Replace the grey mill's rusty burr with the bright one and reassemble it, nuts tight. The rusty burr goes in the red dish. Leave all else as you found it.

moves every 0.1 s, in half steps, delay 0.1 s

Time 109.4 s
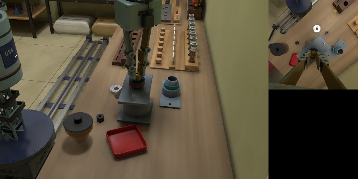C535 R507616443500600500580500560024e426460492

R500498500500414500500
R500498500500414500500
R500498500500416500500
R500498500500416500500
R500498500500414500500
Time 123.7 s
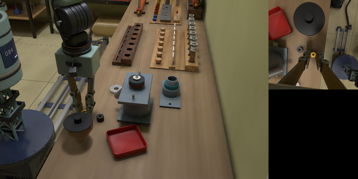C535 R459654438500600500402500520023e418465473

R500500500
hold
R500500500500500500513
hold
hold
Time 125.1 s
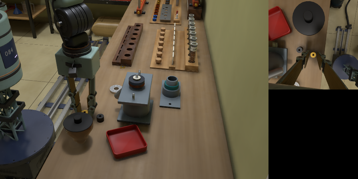C535 R459655438500600500402500521036e418466473

R502478500
R504454500
R516426503500504500500
R532414503500508500536
R550406506500508500500
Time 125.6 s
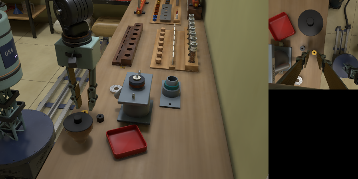C535 R462644438500600500403500522036e415460476

R558406506500508500500
R568414507502508502500
R574420509502510502500
R580426509502510500500
R584430511500508498500
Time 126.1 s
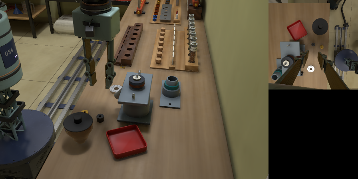C535 R478621440499600500405499530052e413451487

R594442510500508498500
R600464512500508500500
R598494510500508500500
R586520511500508498500
R556538506
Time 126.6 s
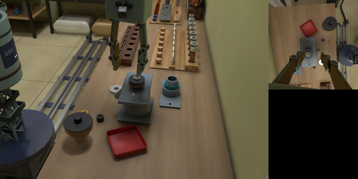C535 R501611443498600500407499537072e421455493

R526544503
R506538500
R500530500
R500518498
hold
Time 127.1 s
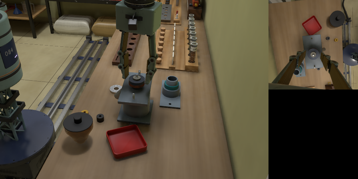C535 R507620443499600500408499538072e428462491

hold
R500500502500500500460
R500500500500500500460
R500502500500500500460
hold
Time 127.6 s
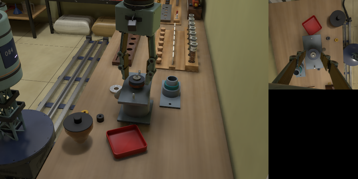C535 R507620443500600500408500538067e428462491

R500500500500500500460
R500500500500500500490
R500500500500500500490
R500500500500500500490
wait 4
R500482500
R500464500
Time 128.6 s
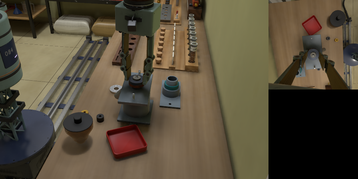C535 R507620443500600500408500538053e428462491

R496446502
R486446507
R457466518
R429490529
R413526535
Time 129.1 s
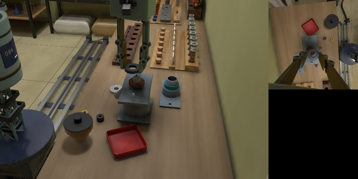C535 R501610446500600500408500538053e422455494

R410548536
R417568535
R423576531
R431584527
R437592524
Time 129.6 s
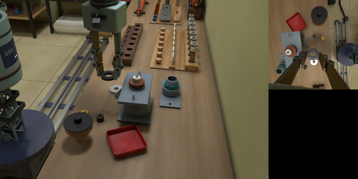C535 R480625454501600499408501538053e416449496

R447598522502498502500
R457600518
R471588513
R482572507
R492546504
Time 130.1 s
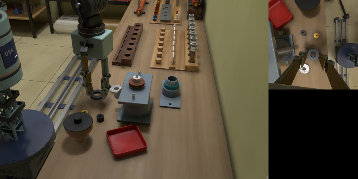C535 R468649459500600501407500538053e423459489

R496528502
R500510500
hold
hold
R500502500500500500514
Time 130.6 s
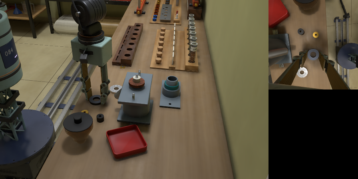C535 R468655459500600500407500538053e426463486

hold
hold
hold
hold
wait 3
R500478500
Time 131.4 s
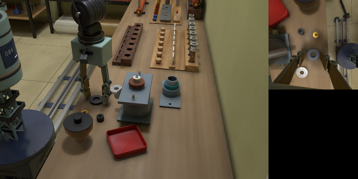C535 R468655459500600500407500538068e426463486

R502452500
R510420496
R520404491500500500503
R533396485
R543396482
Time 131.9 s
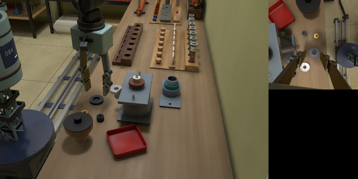C535 R470641458500600500407500537068e420454491

R559408476
R571416473
R579426467
R585434465
R594456462
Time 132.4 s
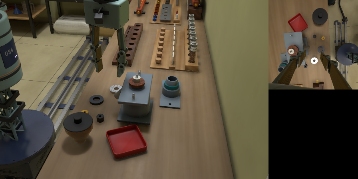C535 R485617452500600500407499537071e415448496

R598482462
R581514467
R557536476
R531550487
R512552494
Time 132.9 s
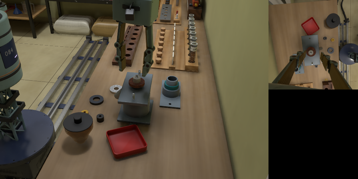C535 R505614444498600501407498537071e426459492

R502544500
R500530500
R500518500
hold
hold
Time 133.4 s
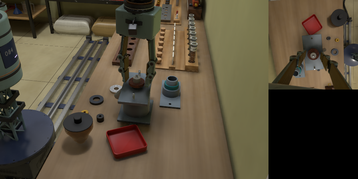C535 R507623443500600501407499537071e429464490

R500498500500500500460
R500500500500500500460
R500500500500500500460
hold
R500500500500500500460
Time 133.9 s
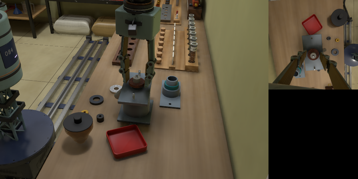C535 R507623443500600500407500537059e429464490

R500500500500500500490
R500500500500500500490
R500500500500500500490
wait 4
R500496500
R500492500
R500488500
R500482500
R500480500
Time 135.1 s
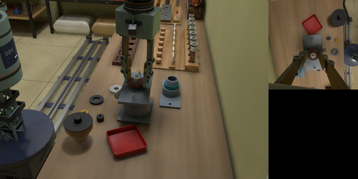C535 R507623443500600501407499538053e429463490

R500480500
R500476500
R500478500
R500486500
hold
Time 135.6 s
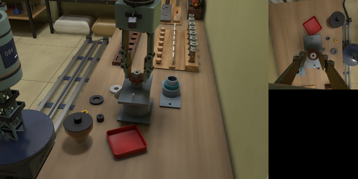C535 R507618443500600500407500537053e427461491

R498498500
hold
hold
hold
R500476500
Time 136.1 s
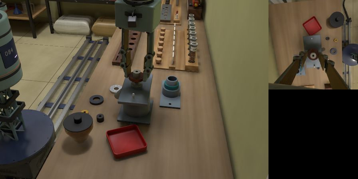C535 R507617443500600500407500538053e427461491

R500456494
R495454474
R488476445
R483504415
R478522397
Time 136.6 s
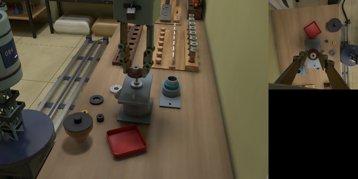C535 R505610436499600500407499537053e424459490

R478542391
R478548397
R481566415494498498500
R487586433
R490600450
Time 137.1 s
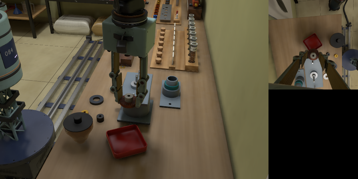C535 R500623411500600502407499537053e424471473

R492602460
R491584470
R495558480
R498526490
hold
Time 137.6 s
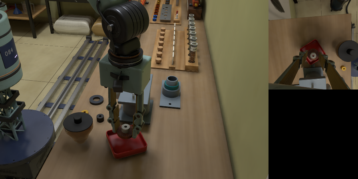C535 R498644402500600501407500537053e428485463

hold
R500498502500500500500
R502504500
R502516498
R504530496
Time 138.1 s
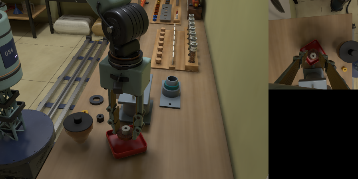C535 R498644402500600500407500537053e429486463

R502540498
R502540500
R500530500
R500518500
R500508500
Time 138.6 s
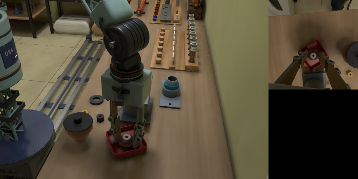C535 R499653402500600500407500537053e431492460

hold
R500502500
hold
R500502500500500500510
hold
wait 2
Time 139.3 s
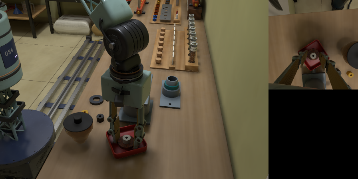C535 R499654402500600500407500537063e431492460

hold
hold
R500478500
R500450502
R498416508
R497398514500498500500
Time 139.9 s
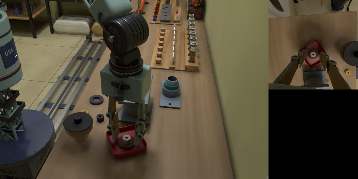C535 R498647402500600500407500537064e430490461

R497390526500488502500
R495390536502478502510
R492404554502472502500
R489416570502470502500
R486436590502470502500
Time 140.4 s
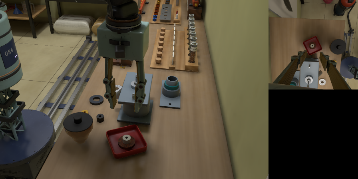C535 R497621411501600499402501522067e423470472

R484452601502472502500
R482466611502472502500
R481476613504470504500
R481490615504470504500
R483504615504470504500
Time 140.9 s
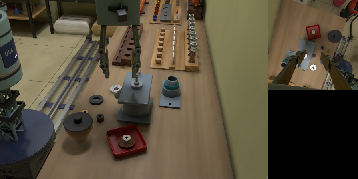C535 R493610438501600498400501495074e417453489

R481520615504472502500
R482532611504472502500
R484544607504470502500
R484552601504472502500
R487574584504482502500
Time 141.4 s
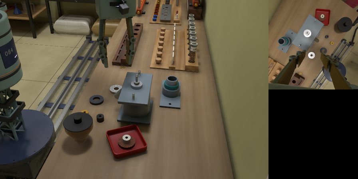C535 R488617467500600499405500470074e417446504

R490592562
R495606534
R498606512
R498586500
R500560500
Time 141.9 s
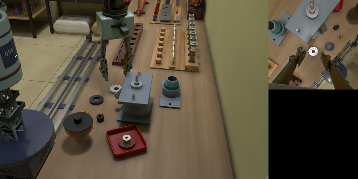C535 R487642478499600500407499465074e429456505

R498526500
R500510500
hold
hold
R500518500
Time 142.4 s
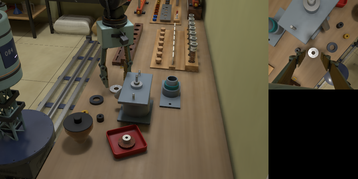C535 R487647478500600500406500465074e433461503

R500534500
R500540500
R500528500
R498514500
R500506500
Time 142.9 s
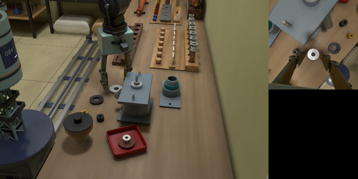C535 R487654478499600500406500465074e437466501

hold
R500500500500500500460
R500500500500500500460
R500500500500500500460
R500500500500500500460
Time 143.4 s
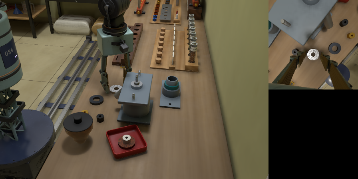C535 R486655478500600500406500465063e437466501

R500500500500500500460
R500500500500500500490
R500500500500500500490
R500500500500500500490
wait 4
R502478498
R502452496
R504418490500494500500
